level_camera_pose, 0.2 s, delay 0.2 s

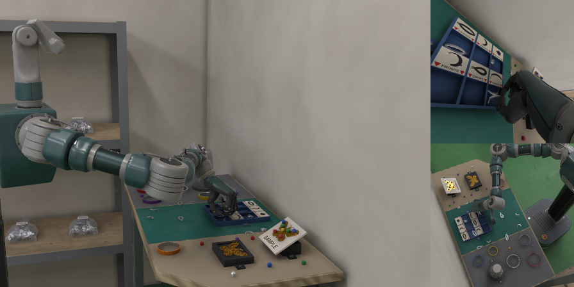R 35 549 1385, -2 97 -25, 99 -1 -10, 0, tips 17 38 106, 19 52 108, 6 44 69, -10 41 61, -22 40 55. Base. Camera 573, 0 22 98, 100 -1 0
R509637596498597475599499490000t500500500i500500500m500500500r500500500l500500500 B500500500

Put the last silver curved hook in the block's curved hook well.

R509640596498597474600499491000t500501499i500498499r500500501l501499500
